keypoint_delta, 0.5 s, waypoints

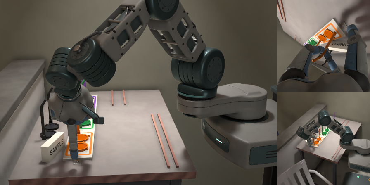R -181 383 933, -8 74 67, -99 0 -13, 2, tips 0 -10 156, 99 0 155, 0 11 157, -100 0 154. Base. Camera 494, 0 31 95, 100 0 0

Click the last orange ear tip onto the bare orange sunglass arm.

R500516500496501499505501500t500519488i498500500m500470479r502500501 B500500500
